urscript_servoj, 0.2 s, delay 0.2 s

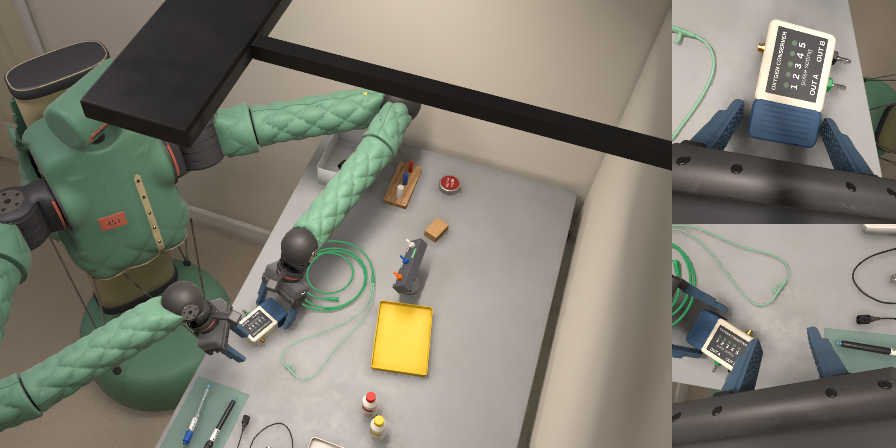R joints 96 35 -84 126 -100 71 40, 628 60 115, 30 41 -86, 81 -59 0, 52. L joints 111 68 -111 137 99 -56 168, 543 192 23, 9 -45 -89, -98 -20 0, 88. Torso joints 450. Camera 1411 -224 1630, -50 34 -79, 55 83 1
servoj([1.6677, 0.6159, -1.4587, 2.1965, -1.7485, 1.2391, 0.6917]) # right
rq_move(134) # right
servoj([1.9351, 1.1792, -1.9437, 2.3997, 1.7289, -0.9821, 2.9288]) # left
rq_move(51) # left
set_torso([0.450])

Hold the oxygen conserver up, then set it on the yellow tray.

servoj([1.9382, 1.1797, -1.9391, 2.3990, 1.7373, -0.9861, 2.9270]) # left
rq_move(119) # left
